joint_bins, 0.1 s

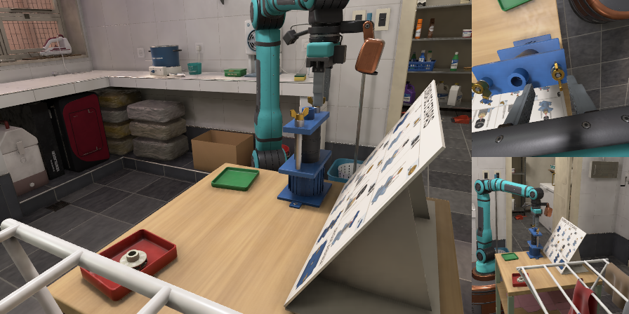R joints -17 -5 98 0 86 -56, 584 164 1021, 0 0 -100, -96 29 0, 50. Camera 1333 107 1170, -91 -18 -36, -18 98 -5

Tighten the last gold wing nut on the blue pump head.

128 127 130 128 127 128 116
